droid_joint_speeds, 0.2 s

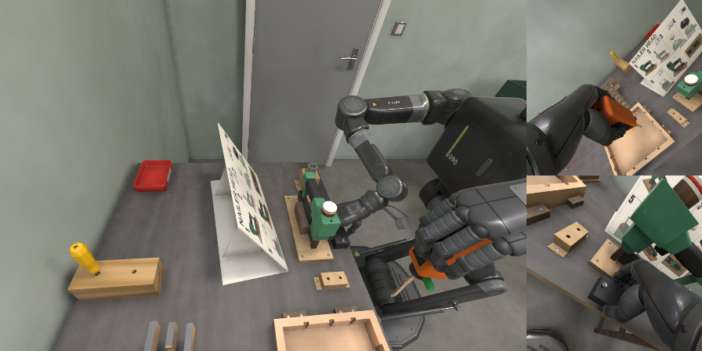R joints 83 7 -108 111 -144 84 -74, 379 69 29, 1 0 -100, 99 14 1, 43, tips 14 16 124, 21 75 125, 4 74 126, -13 74 122, -27 70 109. L joints 103 67 -53 106 86 -103 31, 422 347 417, 0 0 -100, -100 9 1, 36, tips 16 -21 124, 22 -71 125, 5 -72 125, -12 -65 122, -28 -68 109. Torso joints 287. Base. Camera 687 509 675, -6 -74 -67, -100 0 8

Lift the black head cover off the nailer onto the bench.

[0.03, 0.02, 0.03, 0.04, 0.04, 0.02, -0.01, 0.53, 0.000, -0.035, 0.000, 0.000, 0.020, 0.000, 0.000, 0.015, 0.000, 0.000, 0.015, 0.000, 0.000, 0.011, 0.000, 0.00, 0.00, 0.00, 0.00, 0.00, 0.00, 0.00, 0.78, 0.000, 0.000, 0.000, 0.000, 0.000, 0.000, 0.000, 0.000, 0.000, 0.000, 0.000, 0.000, 0.000, 0.000, 0.000, 0.000, 0.000, 0.000, 0.00]
